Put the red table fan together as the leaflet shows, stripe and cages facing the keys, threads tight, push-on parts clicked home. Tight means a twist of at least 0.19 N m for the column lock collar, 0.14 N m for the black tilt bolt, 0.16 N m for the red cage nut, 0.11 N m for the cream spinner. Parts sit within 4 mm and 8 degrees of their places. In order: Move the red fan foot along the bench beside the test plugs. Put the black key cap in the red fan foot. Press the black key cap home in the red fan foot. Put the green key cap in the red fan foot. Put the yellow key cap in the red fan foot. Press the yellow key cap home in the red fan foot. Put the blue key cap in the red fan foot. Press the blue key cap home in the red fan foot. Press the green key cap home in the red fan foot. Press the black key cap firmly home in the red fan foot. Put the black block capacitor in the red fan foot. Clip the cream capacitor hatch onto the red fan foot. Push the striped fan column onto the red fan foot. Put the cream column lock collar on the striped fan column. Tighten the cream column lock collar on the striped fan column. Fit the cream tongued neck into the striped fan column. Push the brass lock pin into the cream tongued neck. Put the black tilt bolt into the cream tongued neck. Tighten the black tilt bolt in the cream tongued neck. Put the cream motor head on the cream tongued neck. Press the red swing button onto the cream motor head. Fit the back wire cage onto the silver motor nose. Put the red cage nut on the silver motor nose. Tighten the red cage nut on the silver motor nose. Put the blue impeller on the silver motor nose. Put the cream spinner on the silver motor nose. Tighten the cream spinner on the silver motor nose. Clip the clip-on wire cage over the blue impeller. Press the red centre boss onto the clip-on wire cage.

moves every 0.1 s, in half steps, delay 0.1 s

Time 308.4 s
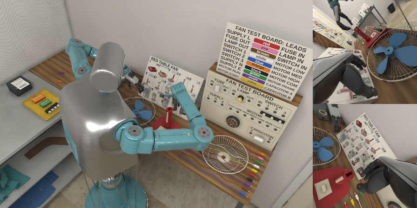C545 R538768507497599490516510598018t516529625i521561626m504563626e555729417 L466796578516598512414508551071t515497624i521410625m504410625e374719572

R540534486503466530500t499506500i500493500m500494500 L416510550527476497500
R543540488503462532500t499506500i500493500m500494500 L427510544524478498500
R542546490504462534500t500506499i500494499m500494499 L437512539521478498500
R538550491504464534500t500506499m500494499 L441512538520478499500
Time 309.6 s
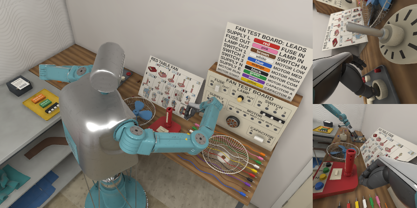C545 R552784502462591485467501594000t514542624i521550625m504549624e551740423 L426805606499579561400500498071t515497624i521410625m504410625e349740538

L489518517507492501500e509544476
Rm500499500 L495510509e505522488
L497504503
hold
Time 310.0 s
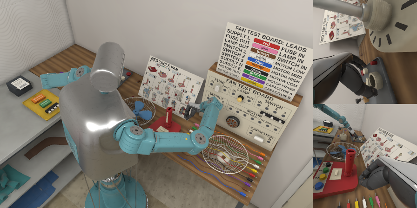C545 R552784502462591485467502594000t515541624i522550625m504550624e551740423 L424808609495577564400500493071t515497624i521410625m504410625e350746535

hold
hold
L497518519500498500500e514526499
L496536537e536576479
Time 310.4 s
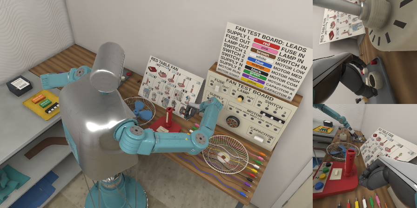C545 R552784502462591485467502594000t515541624i522550625m504549624e551739423 L423810611495577564400500492071t515497624i521410625m504410625e351748535

L499540537e547590473
L501534525500502500500e543568480
L501518514e525536490
hold
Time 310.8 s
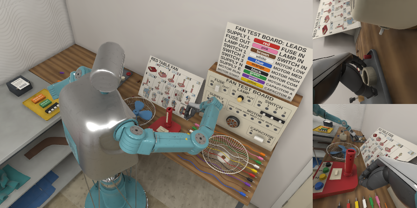C545 R552784502462591485467502594000t515541624i522550625m504549624e551739423 L423816617495577564400500493071t515497624i521410625m504410625e360763531

hold
Lt500497500i500503500m500503500
Lt500495500i500505500m500505500
Lt500495500i500505500m500505500
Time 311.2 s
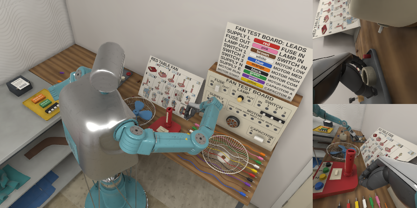C545 R552784502462591485467502594000t515541624i522550625m504549624e551739423 L423816617495577564400500492066t515494624i521413625m504413625e360763531

Lt500495500i500505500m500505500
Lt500496500i500505500m500505500
Lt500496500i500505500m500505500
Lt500496500i500505500m500505500
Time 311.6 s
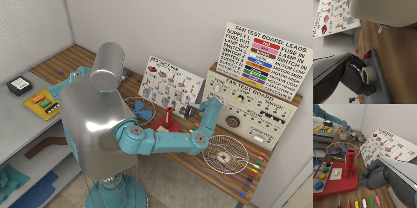C545 R552784502462591485467502594000t515541624i522550625m504549624e551739423 L423816617495577564400500492055t515489624i521419625m504419625e360763531

Rt501504499i499497499 Lt500496500i500505500m500505500
Lt500501500i499500500m500505500
Lt500499500i500501500m499500500
Rt500503499i500498499 Lt500493500i500503500m500500499
Lt501488499i500507499m500502499
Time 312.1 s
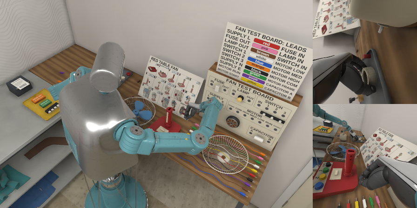C545 R552784502462591485467502594000t515541624i521551625m504549624e551739423 L423816617495577564400500492053t515490624i521421625m504422626e360763531

Lt501487499i500508499m500504499
hold
Lt501488499i499509499m500505499
hold
hold
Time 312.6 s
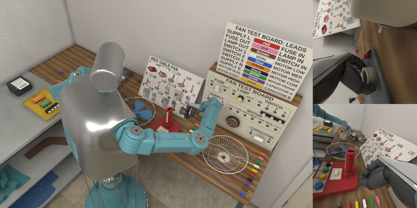C545 R552784502462591485467502594000t515541624i522551625m504549624e551739423 L423816617495577564400500492050t515487625i521422625m504423625e360763531

L500470500e483476509
Ri499497499 L500436500e467446521
L506420497496506496500e462428530
L514418491491514492500e466424531
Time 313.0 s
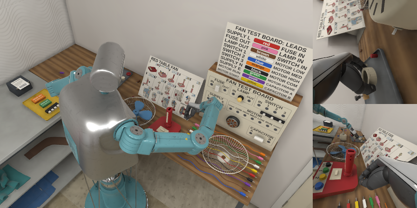C545 R552784502462591485467502594000t514541624i521551625m504549624e551739423 L423805617497577563400501494050t515488625i521422625m504423625e354753535

L531418475485528486500e476428532
L551422460481540482500e489448530
L566428449479546478500t500487498e504482525
L574436440481546477500e514504523
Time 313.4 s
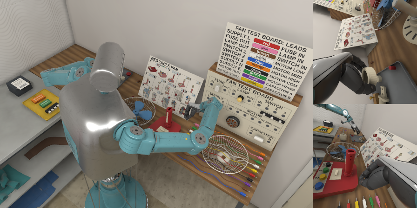C545 R552784502462591485467502594000t514541624i521551625m504549624e551740423 L434789608521584551403513519050t515487624i521422625m504423625e352743541

L578444436481544477500e520510526
L581450433484540479500e525512531
L583454430486538479500e527510533
L585460426488536481500e528506537
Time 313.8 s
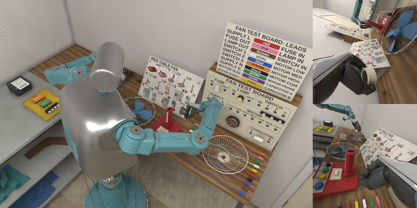C545 R552784502462591485467502594000t514541624i521551625m504549624e551739423 L452778593547583530416531544050t515487624i521422625m504423625e356744547

L585462426491534481500e530506538
L583464424492530482500e530490544
L583466421495528485500e529458557
L583468419498526485500e537414575
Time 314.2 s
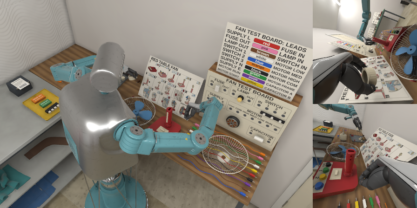C545 R552784502462591485467502594000t514541624i521551625m504549624e551739423 L471769576562578513433544560050t515487624i521422625m504423625e362740557

L583470419499524486500e549388583
L581474417500522489500e571392579
L580476416504518490500e586410569
L579476417508514491500e597424554
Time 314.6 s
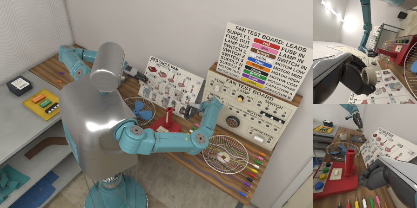C545 R552784502462591485467502594000t514541624i521551625m504549624e551739423 L489763557570572502447549570050t515487624i521422625m504423625e377718574

Re500504500 L577480413510512495500e602450545
L578482409513510498500
L578482403517508499500
Ri500498499 L577484402520504502500t499487499i500508499
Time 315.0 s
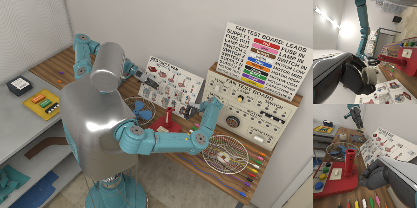C545 R552784502462591485467502594000t514541624i521551625m504549624e551740423 L506759538570571504453542578050t515487624i521422625m504423625e400710582

L575488398524500506500
L573494396530496511500
L565508402535492518500
L553522416536488523500
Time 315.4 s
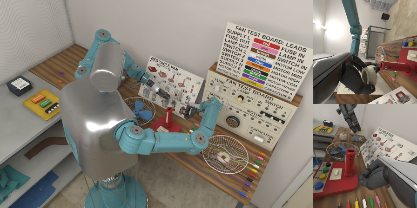C545 R552784502462591485467502594000t514541624i521551625m504549624e551740423 L521759517563575520449520583050t514487624i521422625m504422625e435700579

L534530445529486519500
L516530471520490513500
L504520490512494508500
L503510497
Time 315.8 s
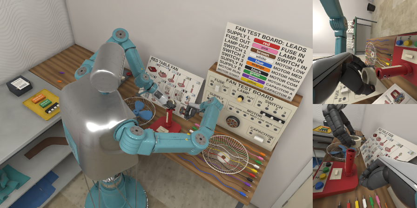C545 R552784502462591485467502594000t514541624i521551625m504549624e551740423 L525765510552577538441500581050t514487624i521422625m504422625e455694568

L501506499501498501500
Lt502487499
hold
hold
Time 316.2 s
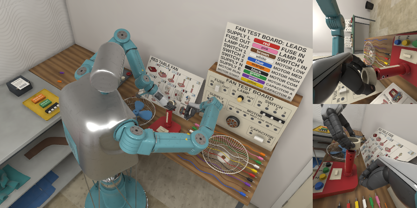C545 R552784502462591485467502594000t514541624i521551625m504549624e551740423 L525766510551577539441499580050t515487624i521422625m504422625e456694568

hold
L501508499497500503500
L503516497493500507500
L504518498493500507500e504500498
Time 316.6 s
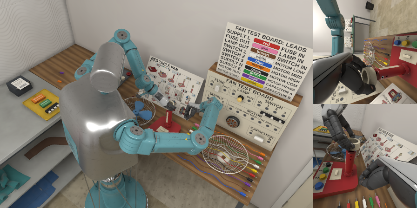C545 R552784502462591485467502594000t514541624i521551625m504549624e551740423 L525768509549579537441499581050t515487624i521422625m504422625e456695568

L504514498495500506500
L501508499496500504500
L500506500497500503500
hold
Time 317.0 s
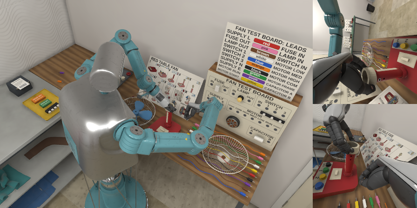C545 R552784502462591485467502594000t514541624i521551625m504549624e551740423 L526770509546582534441500580050t515487624i521422625m504422625e457695567

Ri499497499
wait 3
Ri500497499 L499510501499500501500
L499520501
L499526501
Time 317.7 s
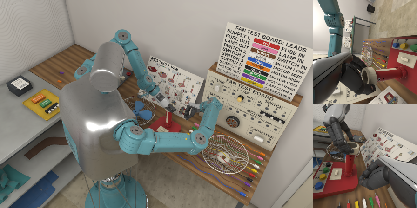C545 R552784502462591485467502594000t514541624i521551625m504549624e551740423 L526771509546582534441500581050t515487624i521422625m504422625e457697568

L500528500
L500530500
L500530500
L500530500
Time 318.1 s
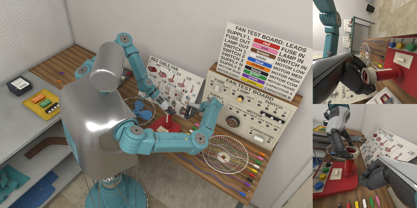C545 R552784502462591485467502594000t514541624i521551625m504549624e551740423 L526778509546582534441500580050t515487624i521422625m504422625e458703568

L500528500
L499516499
hold
L500500500
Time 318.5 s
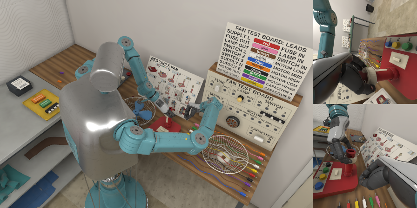C545 R552784502462591485467502594000t514541624i521551625m504549624e551740423 L525782509546582534441500580050t515487624i521422625m504422625e459707569

hold
R499502499501502501500 L500506500
R494514486509506505500 L500528500
R486528471516512512500 L500552500e508540497
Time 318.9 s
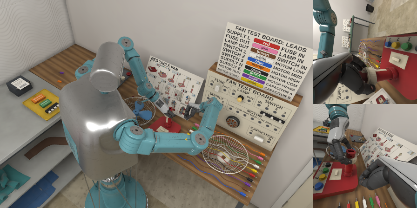C545 R552785501460591488469499595000t514541624i521551625m504549624e551741420 L525785509546582534441500581050t515487624i521422625m504422625e459709569

R480540457525518517500 L500566500
R474548449532524521500 L499568499
R465554449534526523500 L499554499
R458554454534526523500t501502499 L500538500
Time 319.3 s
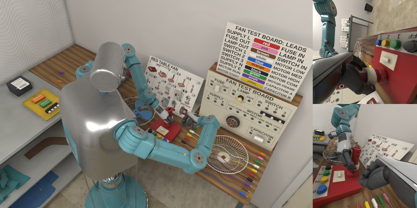C545 R545794492448584514486475596000t514541624i521551625m504549624e545754399 L525798509546582534441500580050t515487624i521422625m504422625e460721568

R449552464533524520500 L500528500
R442550474531522520500e439552436 L500522500
R450542484523518516500 L500518500
R461532489516514512500 L500516500
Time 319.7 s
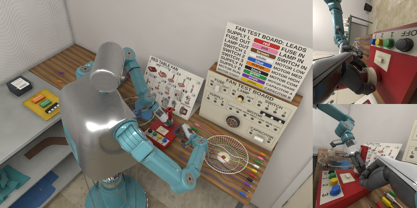C545 R534804487442571541506454589000t514541623i521551625m504549624e533765385 L526803509546582534441500580050t515487624i521422625m504422625e460725567

R474524495510508507500 L500510500
R487522499506504503500
R497520500 L497502500
R500518500
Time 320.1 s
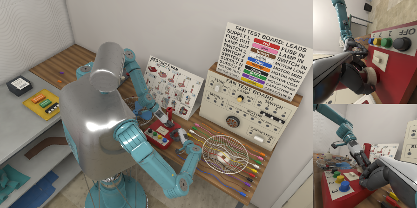C545 R531809486442566547512450586000t514541623i521551625m504549624e528769384 L526804509546582534441500580050t515487624i521422625m504422625e460726567

hold
hold
R500510500
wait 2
R500508500 L499502501500518500500t501488499i499508499m502505500
R500506500 L497502503500536500500
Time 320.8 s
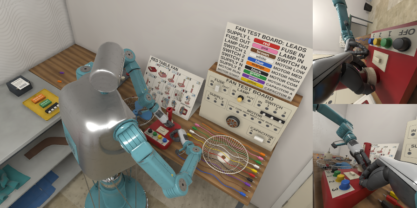C545 R531809486441566547511449585000t514541623i521551625m504549624e528769384 L526804509547582533442500581050t514487624i521422625m504422625e459726568

L497502506500550500500
L498502509500560500500
L498502509500566500500
L499502510500568500500
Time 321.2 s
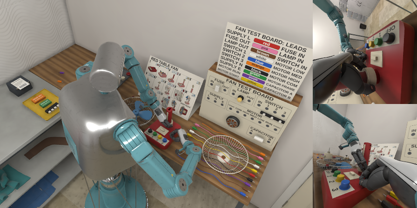C545 R531809486442566547511449586000t514541623i521551625m504549624e528769384 L525804509556582512478501597050t514487624i520422625m505422626e458718569

L500502511501566501500t502489499i500507499m500504499
L502502510501566501500
L502502510501566501500e526504478
R500506500 L503502508500566500500e527528476
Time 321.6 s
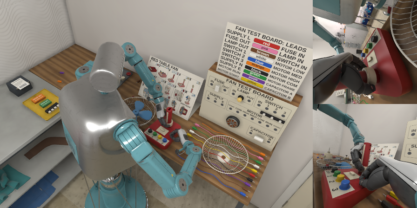C545 R531809486442566547511449586000t514541623i521551625m504550624e528769384 L525804510556581484527500596050t515487624i520422625m505422626e464716565

L505502510501566501500e529540472
L505502510501564501500e534540463
L505502507501554501500e532538462
L505502507500542500500e525536466
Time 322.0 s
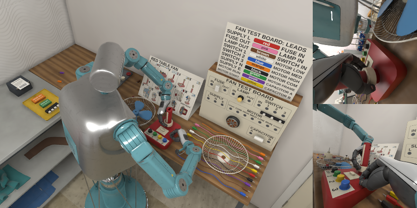C545 R531809486442566547511449586000t514541623i521551625m504550624e528770384 L525805510542582460569500573050t515487624i520421625m505422626e470724558

L503502506500524500500e513522480
hold
hold
Lt501492499i500506499m500504499
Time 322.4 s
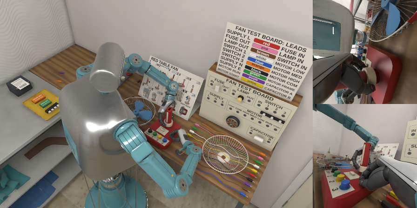C545 R531809486442566547511449586000t514541623i521551625m504550624e528770384 L525805511535582454579500561051t514487624i520421625m505421626e472727556

Lt500497500i500502500m500501500
Lt500501500i500499500m500499500
Lt500501500i500499500m500499500
Lt501502500i500498500m500498500
Lt501503500i500498500m500498500
L501500499t500506500i500495500m500493500
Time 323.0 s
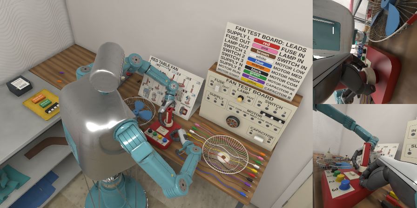C545 R531809486442566547511449586000t514541623i521551625m504549624e528770384 L525805511535582455579500562055t515489624i520419625m505419626e472727556

Lt500504500
Li501497500m500496499
Lm500500499
L500500500500496500500
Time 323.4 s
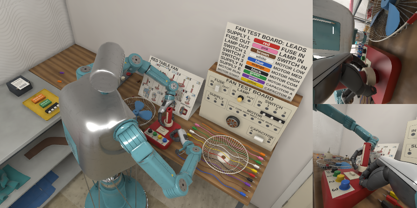C545 R531809486442566547511449586000t514541623i521551625m504549624e528770384 L526805511535582455579500562064t515493624i521414625m504413625e472727556

L499500499500482500500e480504522
L497500497500466500500
L496500496500450500500
L497500494500440500500
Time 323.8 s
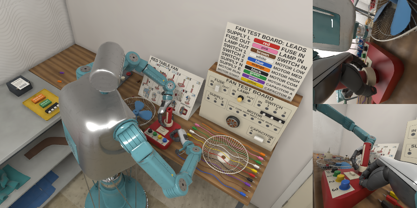C545 R531809486442566547511449586000t514541623i521551625m504549624e528769384 L525805511545582465562500578064t515493624i521414625m504414625e465726563

L497500492500434500500
L497500492499432499500
L498500493499432499500
L500500492499432499500
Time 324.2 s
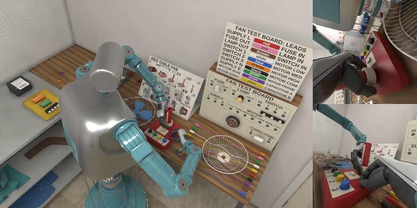C545 R531809486442566547511449586000t514541623i521551625m504549624e528769384 L525805510557582490517500599064t515493624i521414625m504414625e458720569

L502500491500432500500
L504500493500434500500
L504500493500434500500
L505500494500432500500e526508478
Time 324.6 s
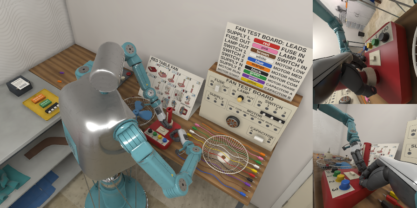C545 R531809486442566547511449586000t514541623i521551625m504549624e528769384 L525805509554582518467501594064t515493624i521414625m504414625e464714565

L507500495501432499500e515538487
L504500496501434499500e511562485
L505500494501434499500
L508500494501432499500e524564465
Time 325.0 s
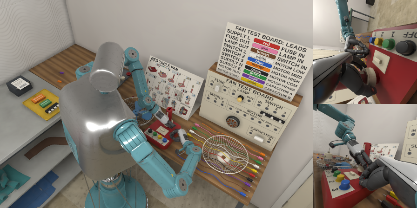C545 R531809486442566547511450586000t514541623i521551625m504549624e528769384 L526805509538582542425500567064t515493624i521414625m504414625e467724561

L510498495501432499500e515582463
L510500498500432500500e514582456
L510500501500432500500
L511500500501434499500
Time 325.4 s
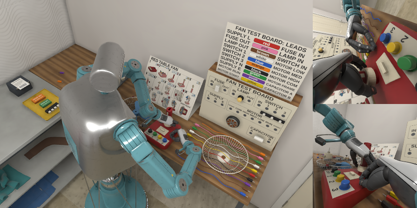C545 R531809486442566547511450586000t514541623i521551625m504549624e528769384 L526805509512583555402500522064t515493624i521414625m504414625e471739552

L510500498501444499500
L506500500501456499500t500497500i500503500m500503500
L504500501501476499500t500495500i500505500m500505500
Lt500495500i500505500
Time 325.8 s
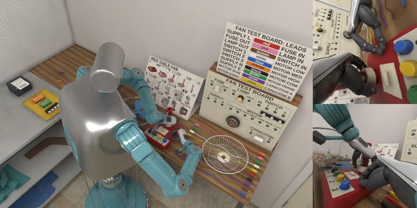C545 R531809486442566547511449586000t514541623i521551625m504549624e528769384 L527805509494582557401500490059t515491624i521417625m504416625e475745543

Lt500495500i500505500m500505500
Lt501500500i500505500m500505500
Lt500501500i500505500m500505500
Li500499500m500505500
Lt500496500i500501500m499500500
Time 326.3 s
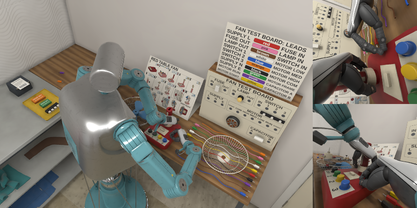C545 R531809486442566547511449586000t514541623i521551625m504549624e528770384 L527805509494582557401501490052t515489624i521422625m504422625e475745542

Lt501491500i500504500
Lt501487499i500507499m500502499
L500500500500502500500
L500500500500516500500t500488499i500508499m500505499
L497500500500534500500t500489499
L494500500500552500500e482468549
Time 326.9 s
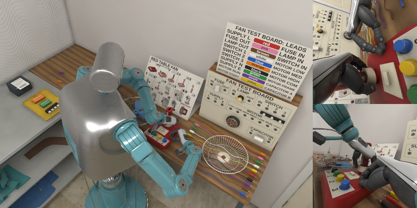C545 R531809486442566547511449586000t514541623i521551625m504549624e528770384 L527805509502582557400501502050t515488624i521423625m504422625e473743546

L493500502500562500500
L492500503500566500500
L493500505500568500500
L495500506500568500500e463452555
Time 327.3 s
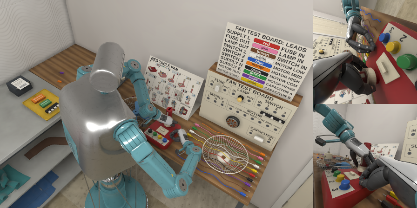C545 R531809486442566547511449586000t514541623i521551625m504549624e528769384 L526805508528582550412501548050t515488624i522423625m504423625e467735559

L495500506500568500500e465448550
L495502509499568501500
L495502509499568501500
L496500510500568500500
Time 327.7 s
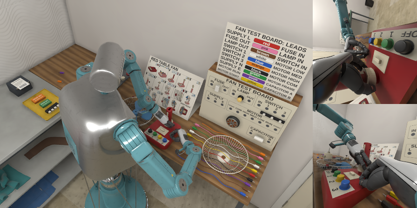C545 R531809486442566547511449586000t514541623i521551625m504549624e528770384 L525805509549582530446501584050t515488624i522423625m504423625e460725568

L499502510500568500500
L500502511500568500500
L500500511501568501500
L503500511501568501500
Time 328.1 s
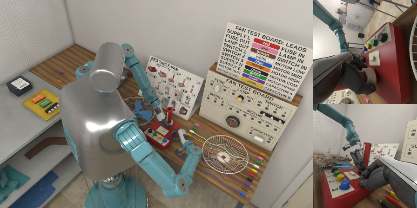C545 R531809486442566547511449586000t514541623i521551625m504549624e528769384 L525805509558582503494500600050t515488624i522423625m504423625e459717569

L503502511500568500500
L503502511500568500500
Ri500497499 L506500511501568501500e531518472
Rt501503500 L507500510501568501500e530538470
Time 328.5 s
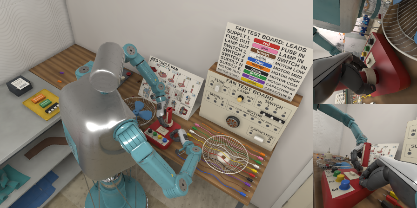C545 R531809486442566547511449586000t514541623i521550625m504550624e528769384 L525805510552582474544500590050t515488624i522423625m504422625e465717564

L509500508500564500500t498489499i499507499m501504499e534544463
L507502507499548499500e523538469
Rt501503499 L506502505498530496500e512530481
L504500504500514497500e505516491
